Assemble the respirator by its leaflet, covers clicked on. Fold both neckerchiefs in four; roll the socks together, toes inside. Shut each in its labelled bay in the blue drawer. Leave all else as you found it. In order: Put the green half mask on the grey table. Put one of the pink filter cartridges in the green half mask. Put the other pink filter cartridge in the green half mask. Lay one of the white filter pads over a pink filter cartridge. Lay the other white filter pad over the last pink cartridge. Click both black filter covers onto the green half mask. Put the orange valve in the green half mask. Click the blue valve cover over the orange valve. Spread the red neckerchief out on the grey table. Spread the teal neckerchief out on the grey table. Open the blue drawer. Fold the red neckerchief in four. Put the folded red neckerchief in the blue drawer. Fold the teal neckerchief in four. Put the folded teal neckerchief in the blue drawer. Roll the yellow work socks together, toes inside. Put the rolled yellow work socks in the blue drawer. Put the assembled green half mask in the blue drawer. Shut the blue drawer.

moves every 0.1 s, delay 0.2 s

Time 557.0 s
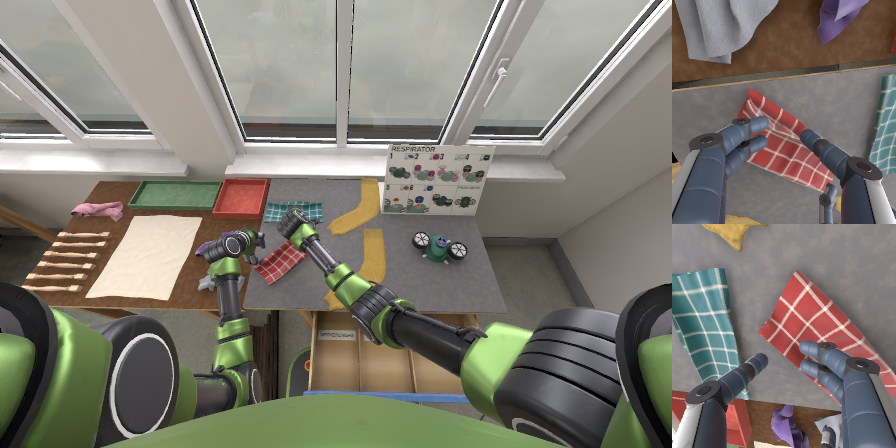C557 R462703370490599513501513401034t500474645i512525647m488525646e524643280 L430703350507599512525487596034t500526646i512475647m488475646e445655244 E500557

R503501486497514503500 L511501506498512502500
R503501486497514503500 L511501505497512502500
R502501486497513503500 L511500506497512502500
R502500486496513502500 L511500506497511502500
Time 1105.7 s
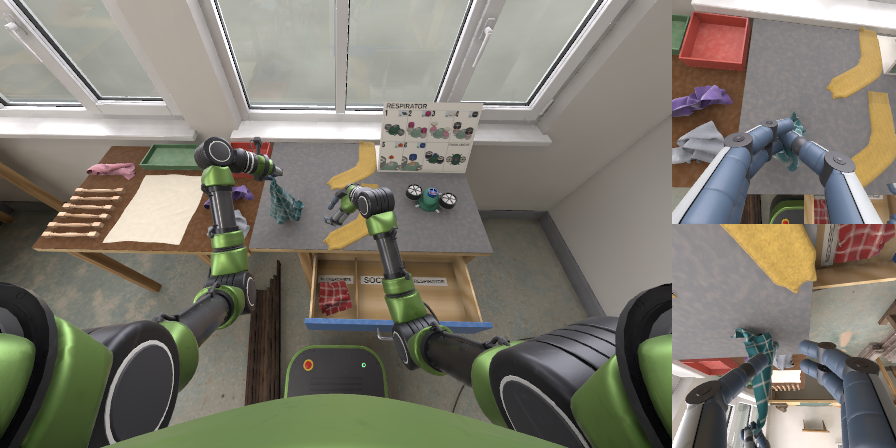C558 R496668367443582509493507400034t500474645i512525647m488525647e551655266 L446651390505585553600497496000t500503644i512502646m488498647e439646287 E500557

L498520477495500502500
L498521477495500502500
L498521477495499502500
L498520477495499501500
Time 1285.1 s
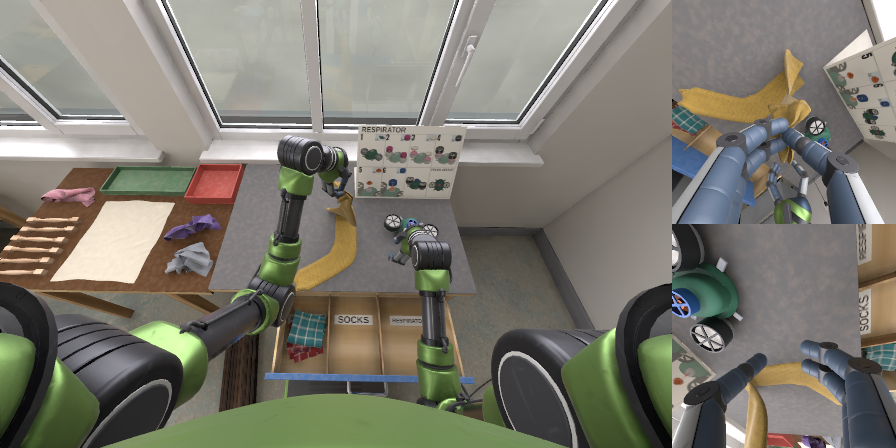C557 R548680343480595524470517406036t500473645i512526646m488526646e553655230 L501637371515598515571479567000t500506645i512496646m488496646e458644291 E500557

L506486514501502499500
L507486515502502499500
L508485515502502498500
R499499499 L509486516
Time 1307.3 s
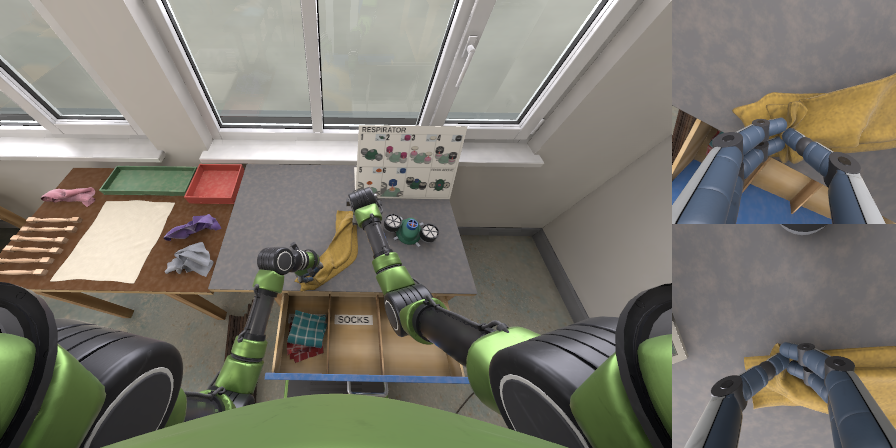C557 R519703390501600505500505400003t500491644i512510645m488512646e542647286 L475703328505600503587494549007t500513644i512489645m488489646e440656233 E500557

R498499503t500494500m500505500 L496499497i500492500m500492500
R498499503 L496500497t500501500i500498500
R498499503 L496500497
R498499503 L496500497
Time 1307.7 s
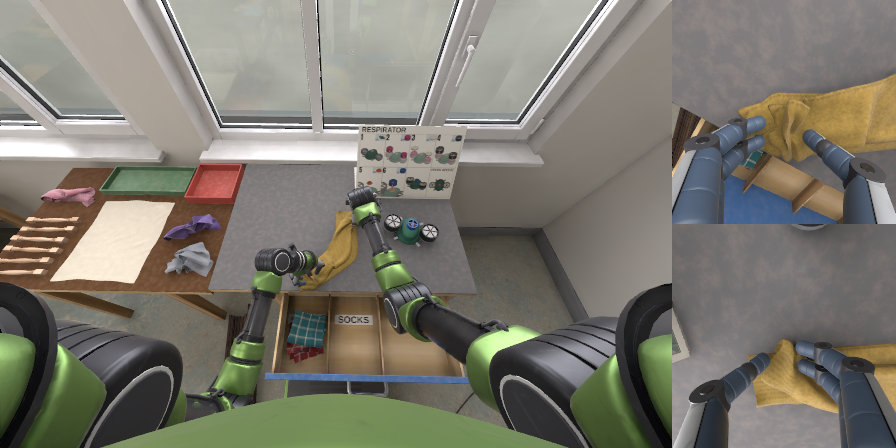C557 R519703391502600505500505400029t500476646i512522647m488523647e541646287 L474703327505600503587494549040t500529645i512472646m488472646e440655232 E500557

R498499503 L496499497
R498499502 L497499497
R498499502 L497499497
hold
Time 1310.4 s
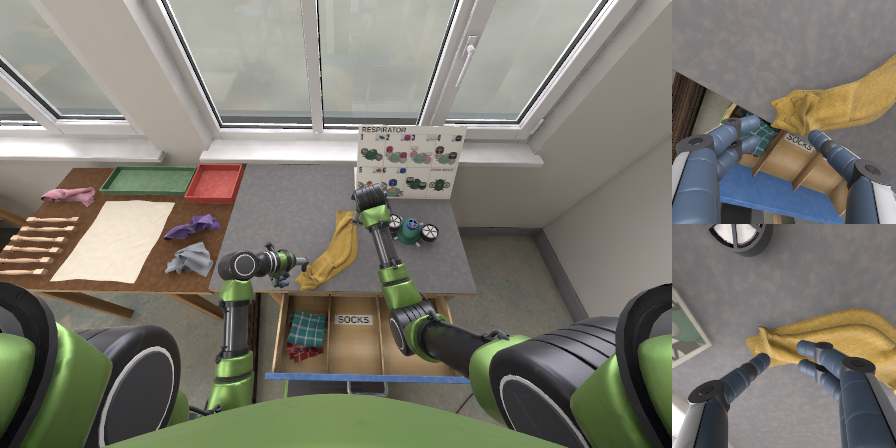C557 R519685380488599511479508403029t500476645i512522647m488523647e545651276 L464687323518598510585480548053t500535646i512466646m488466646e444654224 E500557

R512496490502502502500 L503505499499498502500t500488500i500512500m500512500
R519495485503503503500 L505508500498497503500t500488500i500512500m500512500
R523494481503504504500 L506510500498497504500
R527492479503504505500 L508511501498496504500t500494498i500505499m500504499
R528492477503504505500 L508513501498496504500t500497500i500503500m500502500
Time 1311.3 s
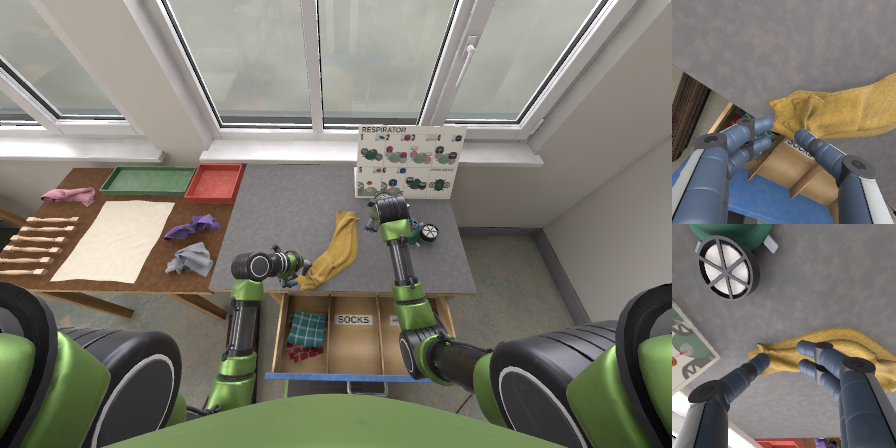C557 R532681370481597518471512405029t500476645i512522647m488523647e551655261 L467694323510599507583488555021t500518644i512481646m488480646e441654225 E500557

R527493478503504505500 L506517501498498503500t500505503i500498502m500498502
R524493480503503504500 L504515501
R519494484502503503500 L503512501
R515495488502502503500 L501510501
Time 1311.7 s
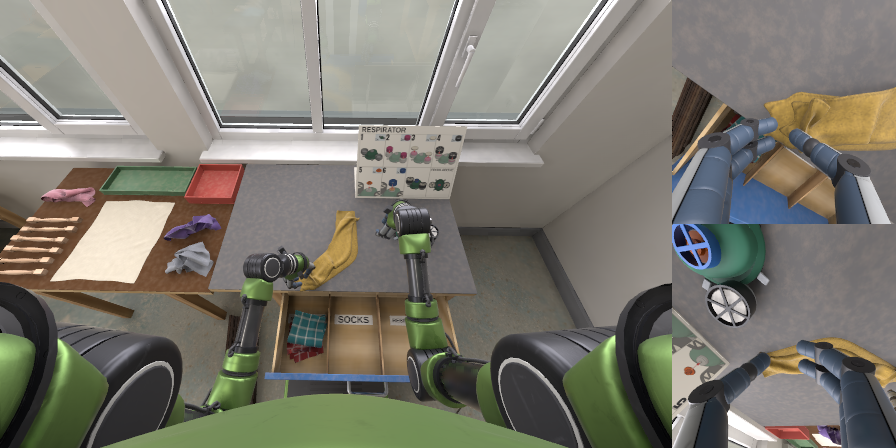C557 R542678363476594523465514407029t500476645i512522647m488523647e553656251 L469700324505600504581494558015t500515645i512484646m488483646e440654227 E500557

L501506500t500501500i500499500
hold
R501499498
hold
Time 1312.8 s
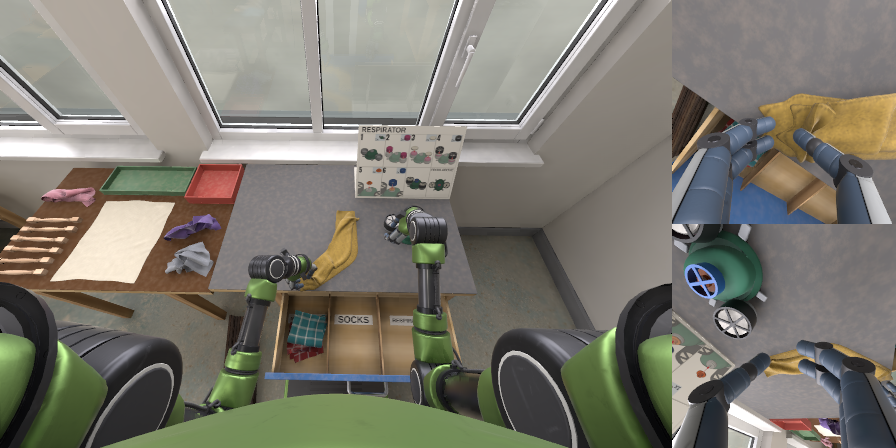C557 R547677359473593525462514408029t500476645i512522647m488523647e553657247 L470703325505600503581494558019t500519646i512482646m488482647e440654227 E500557

hold
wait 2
L500501499
L500502499
L500503499
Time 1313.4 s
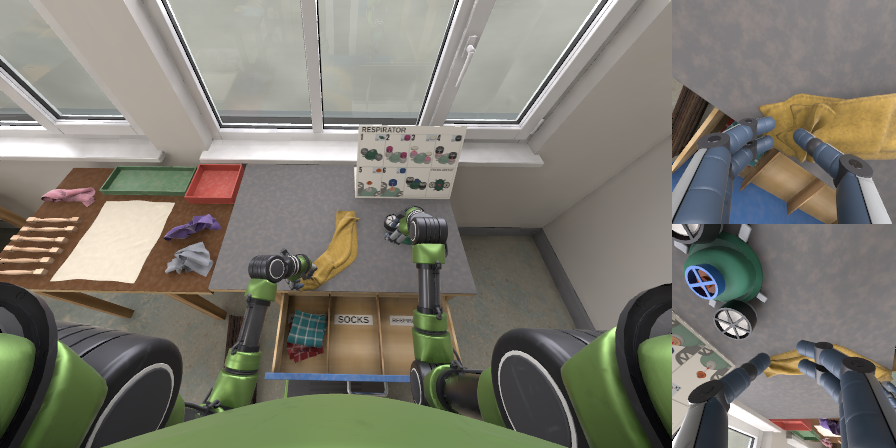C557 R547677359473593525462514408029t500476645i512522647m488523647e553657247 L470703325505600503581494558019t500519646i512482646m488482647e440654227 E500557

L500503499
L500503499
L500503499
L500503500
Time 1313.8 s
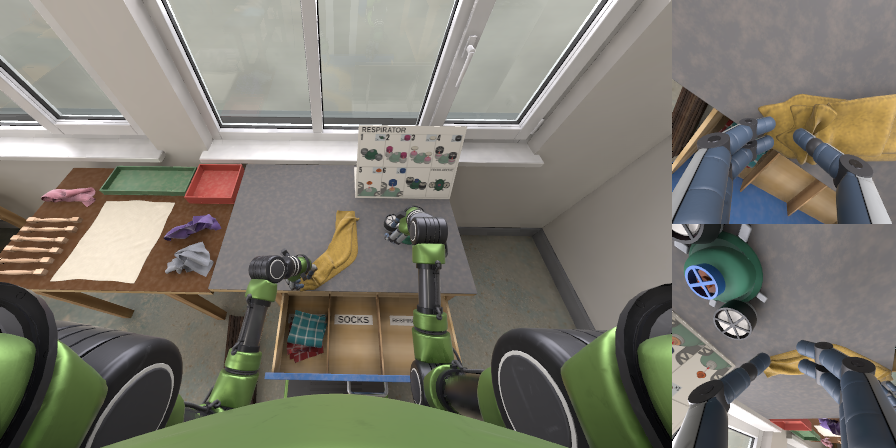C557 R547677359473593525462514408029t500476645i512522647m488523647e553657247 L470704324505600503581494558019t500519646i512482646m488482647e440654227 E500557

L500503500
hold
L500501499
L500501499500500501500
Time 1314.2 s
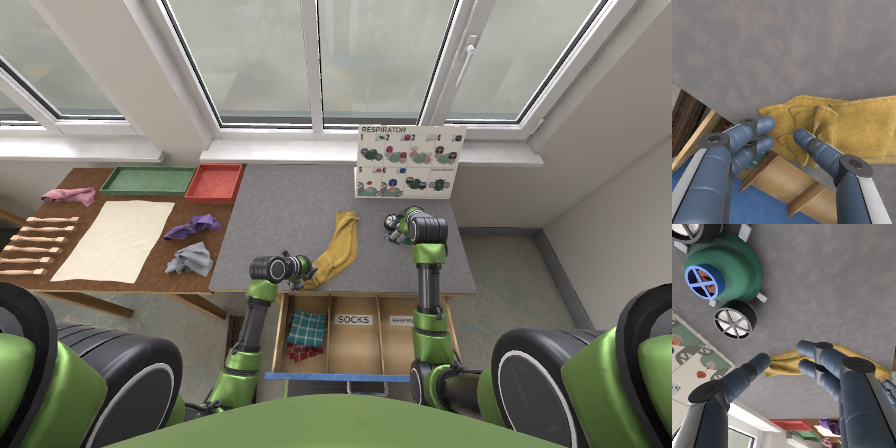C557 R547677359473593525462514408029t500476645i512522647m488523647e553657247 L470705325505600503581494558019t500519645i512482646m488482647e440654227 E500557

Lt500501500
hold
hold
Lt500496500i500504500m500505500
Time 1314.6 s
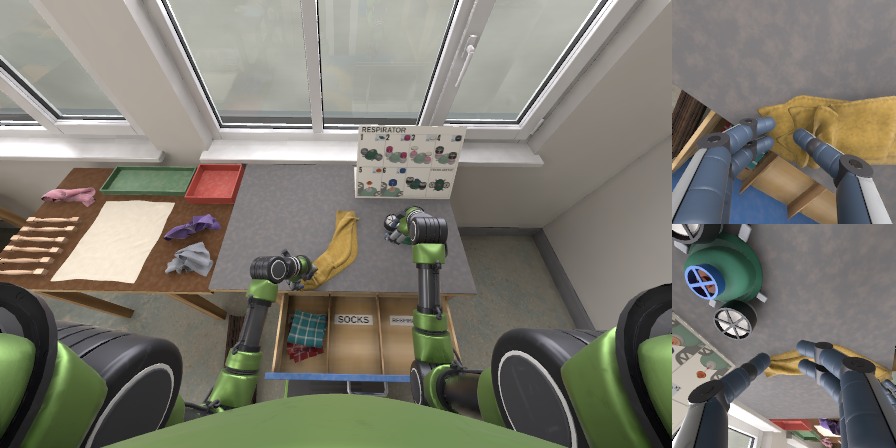C557 R547677359473593525462514408029t500476645i512522647m488523647e553657247 L470706325504600503581495558019t500519645i512482646m488482647e439654228 E500557

hold
L500502499t500496500i500504500m500505500
Lt500495500i500505500m500505500
Lm500505500
Lt500496500i500505500m500505500
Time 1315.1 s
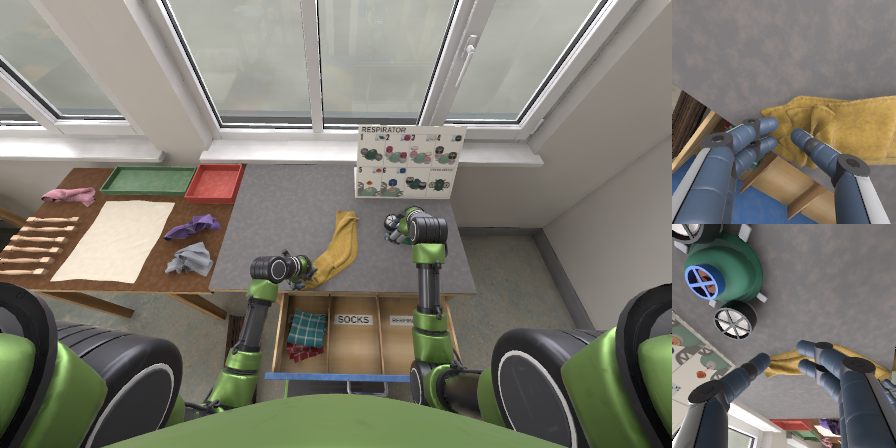C557 R547677359473593525462514408029t500476645i512522647m488523647e553657247 L470706325504600504581495558012t500515645i512486646m488487647e439654228 E500557

Lt500495500i500505500m500505500
L499503499i500505500m500505500
Lt500495500i500505500m500505500
Lt500498500i500505500m500505500
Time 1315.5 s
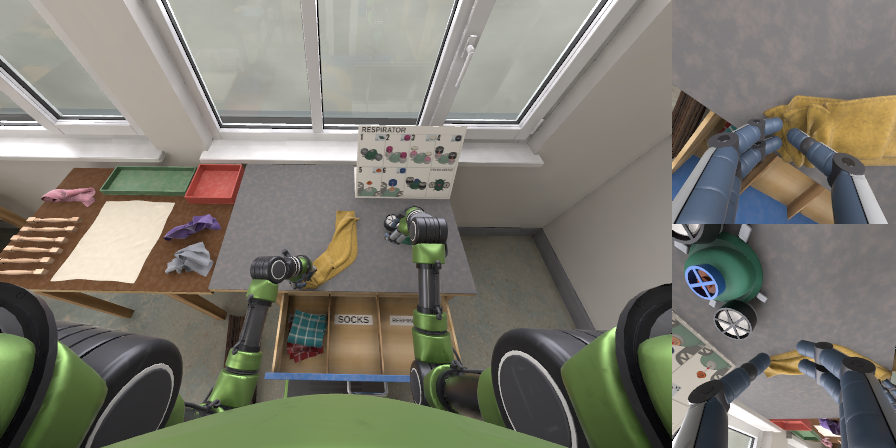C557 R547677359473593525462514408029t500476645i512522647m488523647e553657247 L470706325504600504581494558002t500511645i512491647m488492647e439654228 E500557

L499502498t500501500i500505500m500506500
Li500506500
Lt500492497i500505497m500507497
Lt500483493i500510494m500512493
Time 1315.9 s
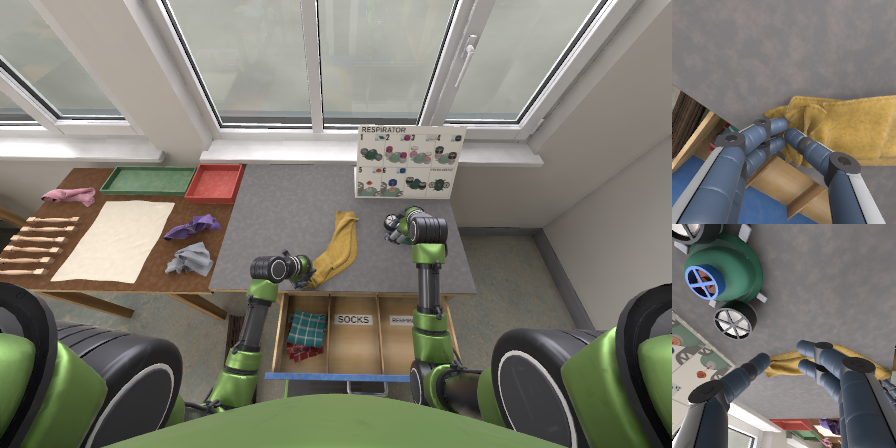C557 R547677359473593525462514408029t500476645i512522647m488523647e553657248 L470705325504600504581495558000t500510645i512497647m488497648e439655228 E500557

Lt500477488i500514491m500516490
hold
Li500512494
L500502499t500482490i500511494
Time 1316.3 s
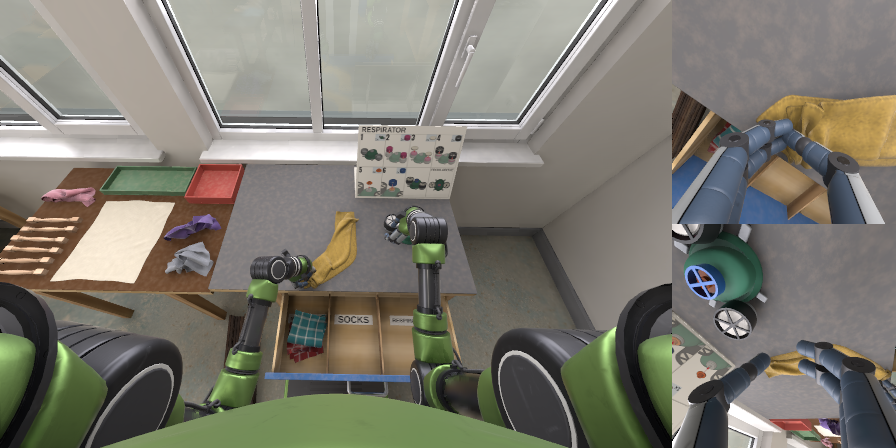C557 R547677359473593525462514408029t500476645i512522647m488523647e553657247 L470706325504600504581495558000t500506644i512501644m488497647e439654228 E500557

hold
hold
L499503498
hold
L499502498
hold
hold
L500503499
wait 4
L500501499
L500500499499500501500
L500498499498500502500
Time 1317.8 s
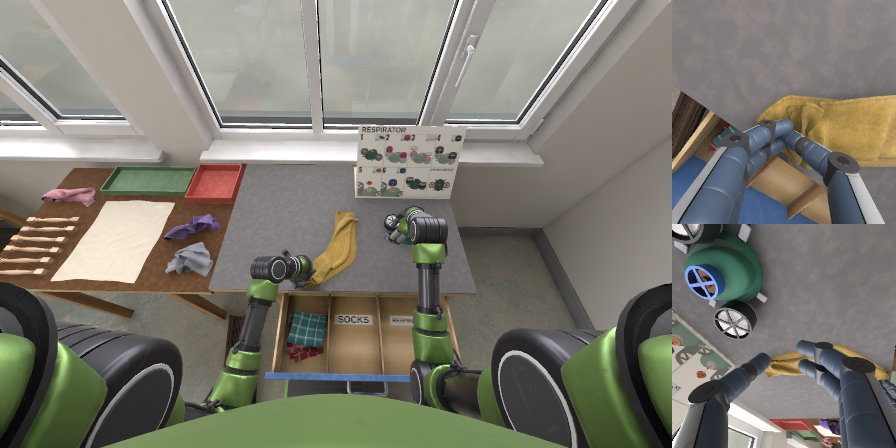C557 R547677359473593525462514408029t500476645i512522647m488523647e553657248 L470706325504600503581495558000t500506644i512501644m488497646e440655228 E500557

L501497499498500503500
L501495500498500503500
L502494501498500503500
L502493501498500503500
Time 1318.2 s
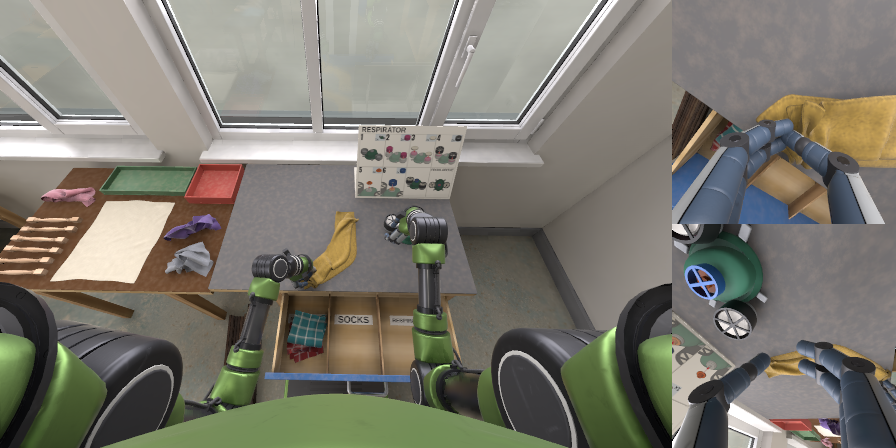C557 R547677359473593525462514408029t500476645i512522647m488523647e553657247 L470705325501600501581499558000t500505644i512501644m488497646e439655229 E500557

L502493500497500503500
L502493500497500503500
L502493501498500503500
L502494501498500504500
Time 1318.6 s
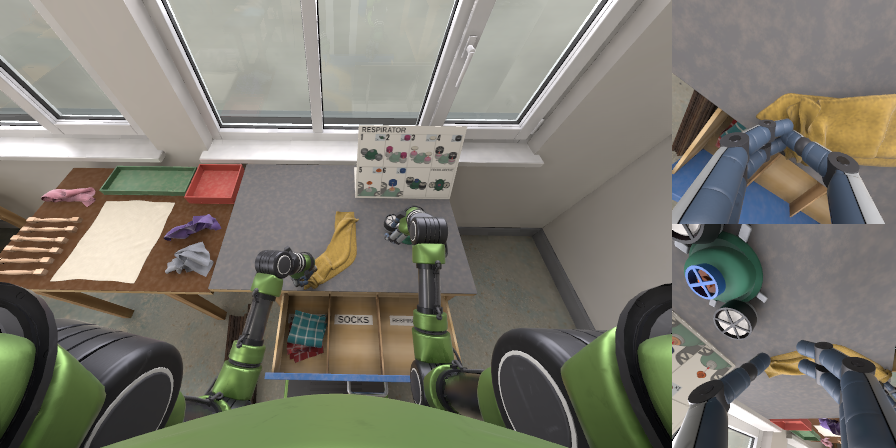C557 R547677359473593525462514408029t500476645i512522647m488523647e553657247 L471703325498600498582503558000t500505644i512501644m488497646e439655232 E500557

L502494500498500503500
L501494500498500503500
L501494500498500503500
L501495500
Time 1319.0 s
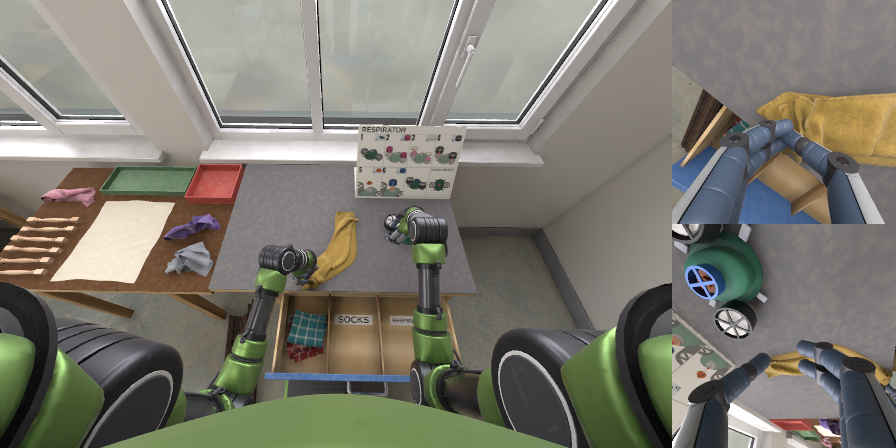C557 R547677359473593525462514408029t500476645i512522647m488523647e553657247 L471701325494600496581507558000t500505644i512501644m488497646e440656235 E500557

L501497500498500502500
hold
L500499499
hold
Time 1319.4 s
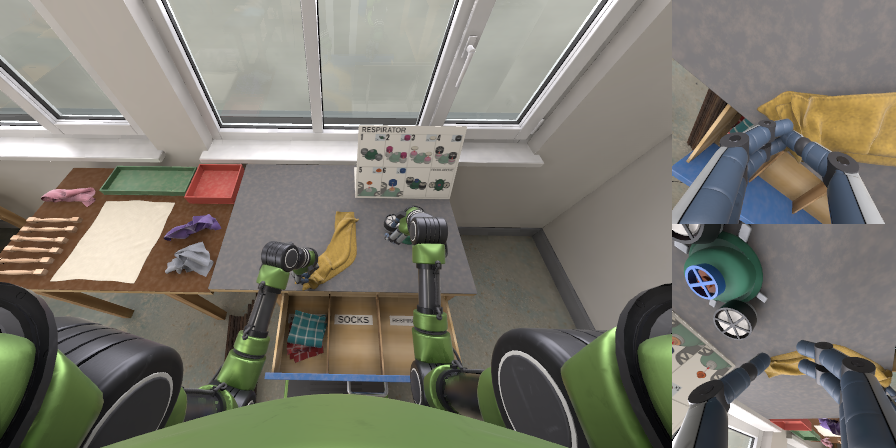C557 R547677359473593525462514408029t500476645i512522647m488523647e553657247 L471700326491599494581511558000t500505644i512501644m488497646e440656237 E500557

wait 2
L501499500499500501500
L502498501498500503500
L504497503496500506500
L505496503495500508500
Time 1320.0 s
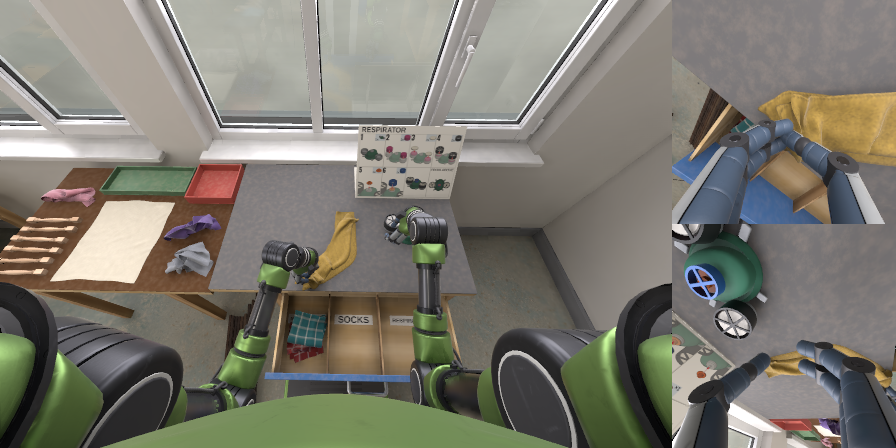C557 R547677359473593525462514408029t500476645i512522647m488523647e553657247 L472700326491599493581512557000t500505644i512501644m488497646e440656238 E500557

L506496504494500509500
L506496504494500509500
L506496504493500509500
L506496503493500510500
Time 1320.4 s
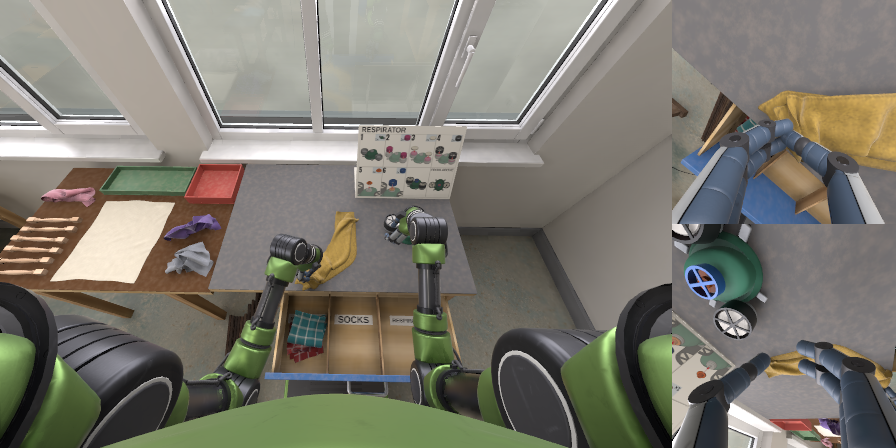C557 R547677359473593525462514408029t500476645i512522647m488523647e553657247 L473699327482597487579523556000t500505643i512501644m488497646e442656245 E500557

L506497504493500510500
L506499504493500510500
L507501504493500510500
L507501504493500509500
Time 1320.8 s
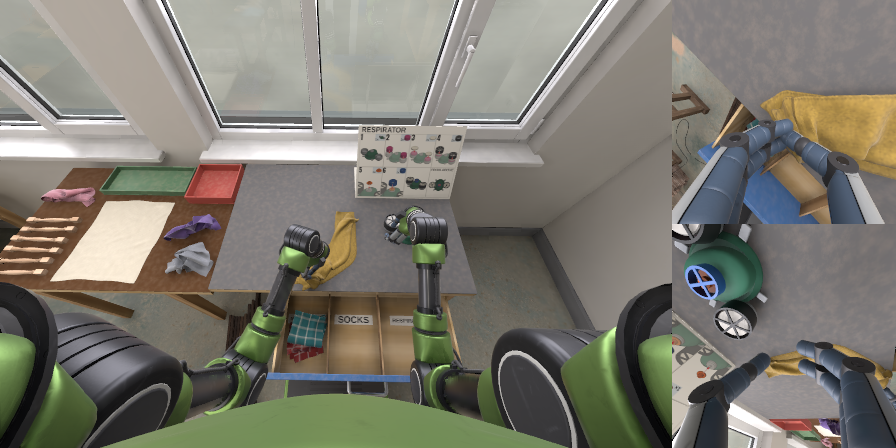C557 R547677359473593525462514408029t500476645i512522647m488523647e553657247 L475698328471593479576536554000t500505643i512501644m488497646e445656253 E500557

L507501504494500509500
L507501504494500509500
L507502504494500510500
L507502504493500510500
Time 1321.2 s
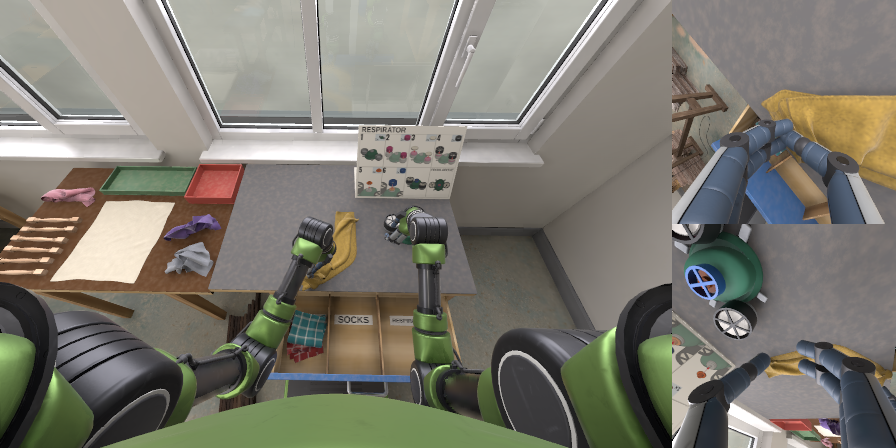C557 R547677359473593525462514408029t500476645i512522647m488523647e553657247 L477698330460587472571549551000t500505643i512501644m488497646e450655261 E500557

L507504505493500510500
L506506505493500509500
L506508504494500508500
L505508503495500507500
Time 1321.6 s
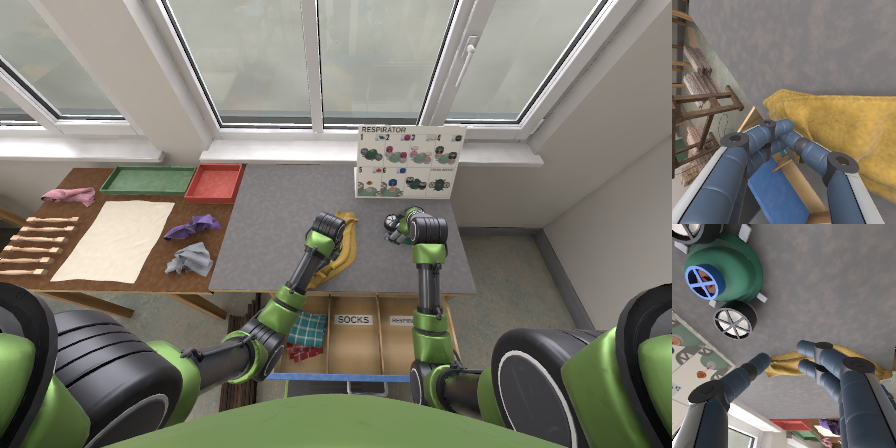C557 R547677359473593525462514408029t500476645i512522647m488523647e553657247 L479699331450579465565561546000t500505643i512501644m488497646e455653268 E500557

L505506502496500506500
L503504502497500505500
L502502501
hold
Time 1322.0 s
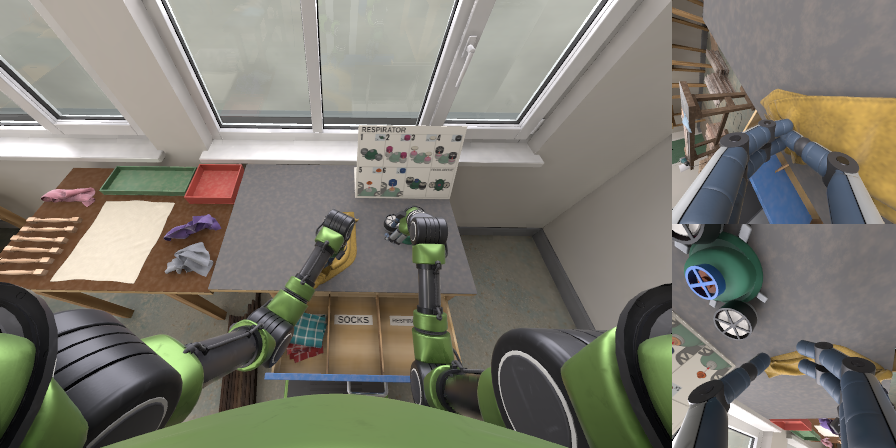C557 R547677359473593525462514408029t500476645i512522647m488523647e553657247 L481701332444573460559569542000t500505643i512501644m488497646e458651273 E500557

hold
R499499499 L500499499500500500500
hold
hold
hold
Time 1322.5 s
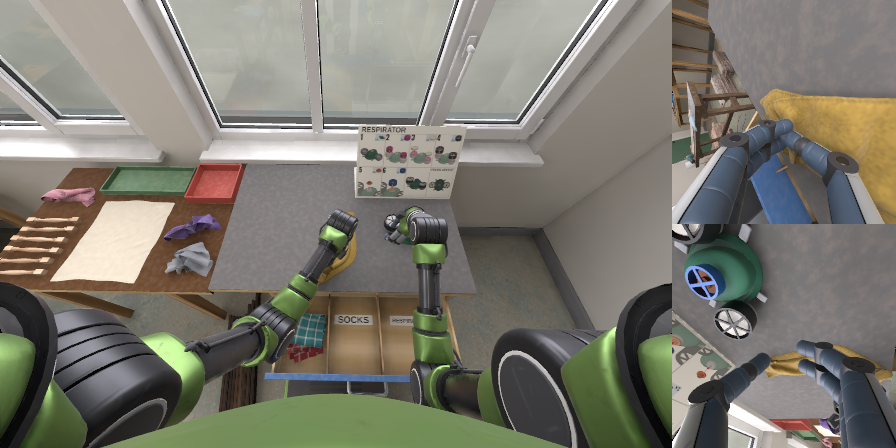C557 R547677359473593525462514408029t500476645i512522647m488523647e553657247 L481702333443571459558570541000t500505643i512501644m488497646e459651274 E500557

L499499499t500485492i500509495m500514493
L498498499t500495497i500499499m500504497
L498498498t500507501i500489502m500493500
L498498498t500511502i500486502m500489500
L498498498t500512503m500488501
L498498498t500507502m500493501
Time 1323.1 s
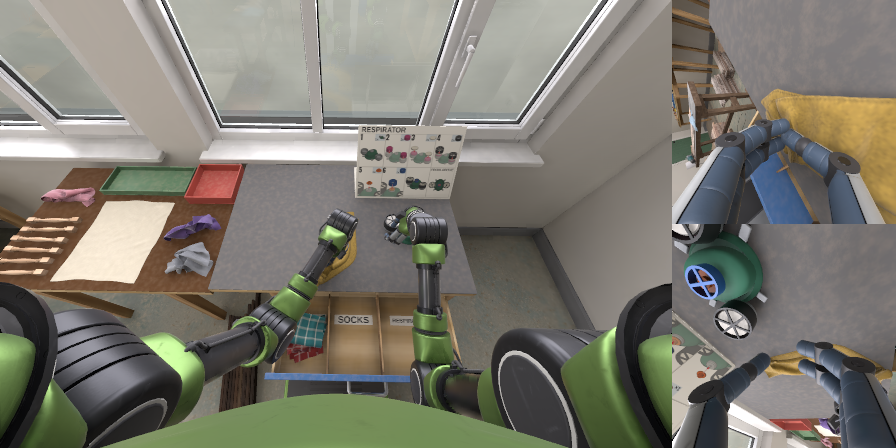C557 R547677359473593525462514408029t500476645i512522647m488523647e553657247 L481701332443571459558570541000t500510644i512493646m488492646e458651273 E500557

L498498498t500502500
hold
hold
hold
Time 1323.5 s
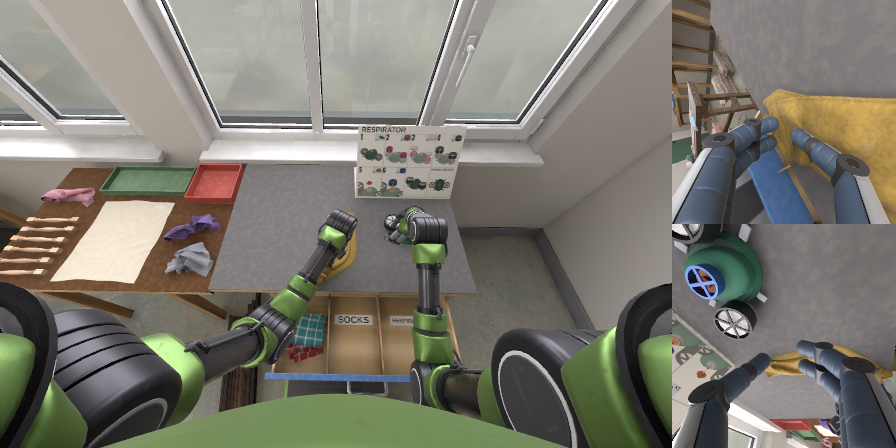C557 R547677359473593525462514408029t500476645i512522647m488523647e553657247 L480701332443571459558570541013t500516645i512486647m488485647e458651273 E500557

hold
L504495502t500504501i500495500m500496500
L507490505t500510501i500490500m500490500
L509485506502500498500t500509500
L508483506503500496500
L504485502505500493500i500497500
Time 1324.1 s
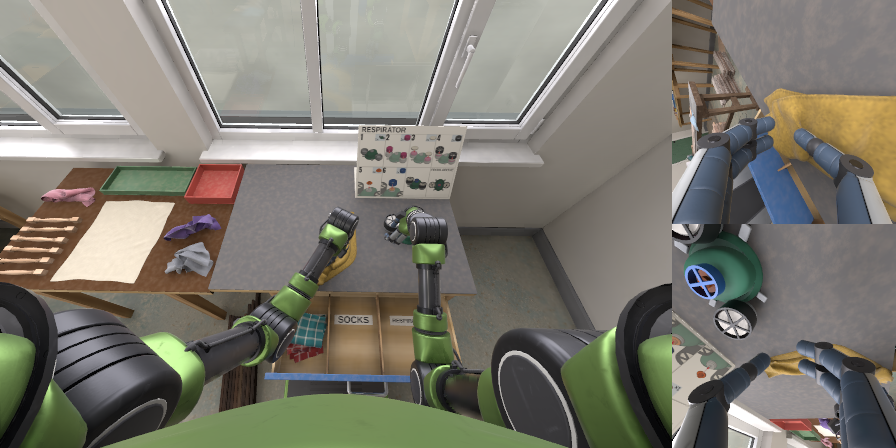C557 R547677359473593525462514408029t500476645i512522647m488523647e553657247 L483698334443572460559569542030t500524646i512477647m488477647e459651275 E500557

L499488498506500491500
L495491496507500490500
L494493495507500490500
L494493495507500490500
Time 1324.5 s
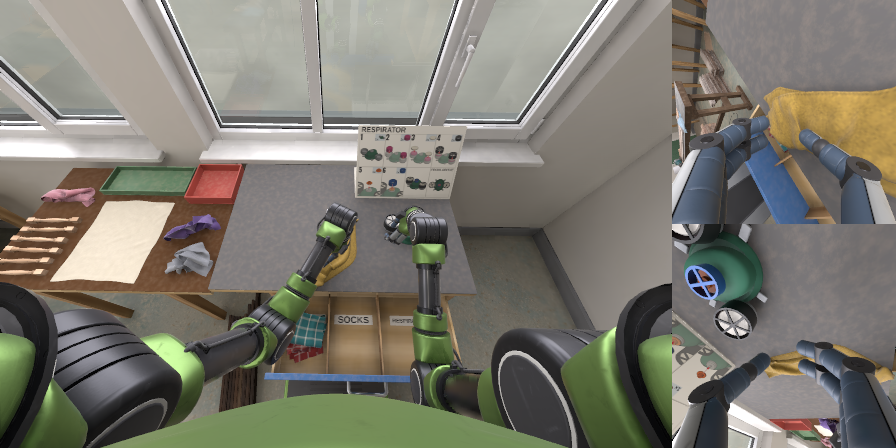C557 R549678357473593525463514408029t500476645i512522647m488523647e556657245 L485695331450579464564561546033t500525645i512476647m488475647e460653269 E500557

L494494495507500490500
L494493496508500490500
L495494495508500489500
L493494495507500489500
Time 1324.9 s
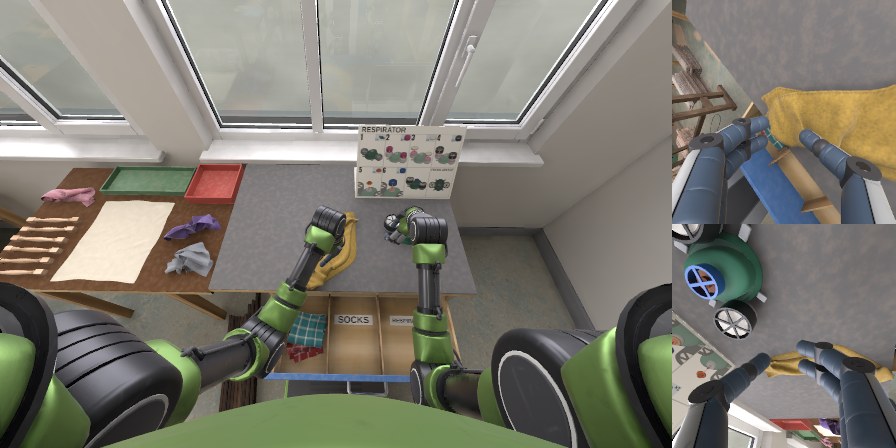C557 R547677359473593525462514408029t500476645i512522647m488523647e553657247 L481692333460587472571549551033t500525645i512476647m488475647e452654265 E500557

L493495494507500489500
L491497493507500490500
L489499492507500490500
L488501491508500490500
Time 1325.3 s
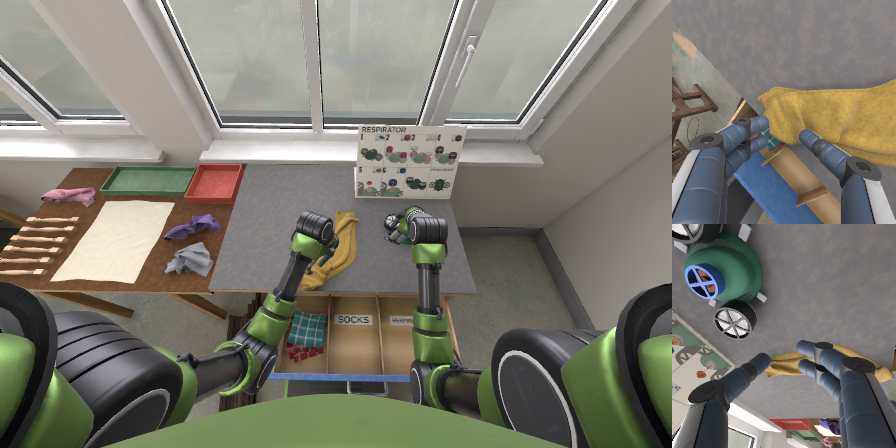C557 R547677359473593525462514408029t500476645i512522647m488523647e553657247 L479691331472594480576535554033t500525645i512476647m488475647e447656257 E500557

L488501491508500490500
L488501491508500490500
L489501491507500490500
L489501491507500489500
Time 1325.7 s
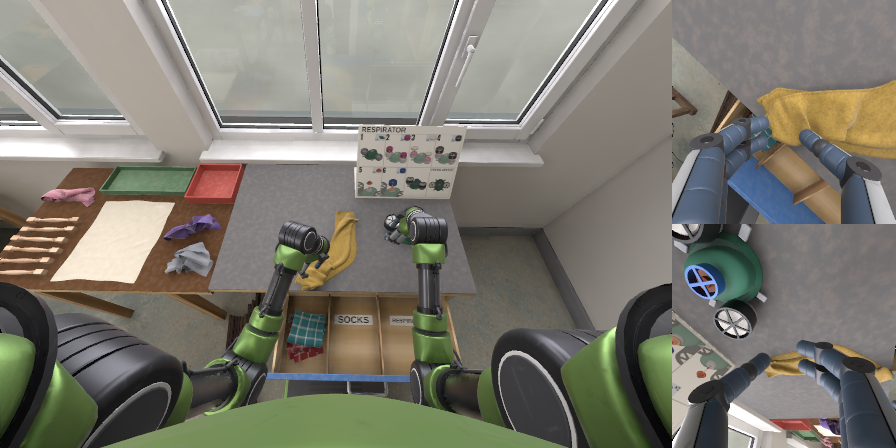C557 R547677359473593525462514408029t500476645i512522647m488523647e553657247 L476691329483598488580520557033t500525645i512476647m488475647e443657247 E500557

L489502491507500490500
L489502491507500490500
L490501492507500492500
L492501494505500493500
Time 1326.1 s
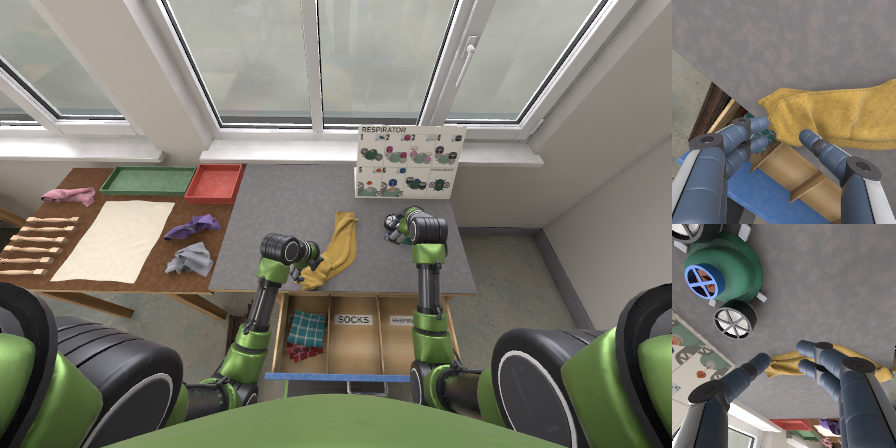C557 R547677359473593525462514408029t500476645i512522647m488523647e553657247 L472692326495600496582506558033t500525645i512476647m488475647e440656237 E500557

L494500495504500495500
hold
hold
hold
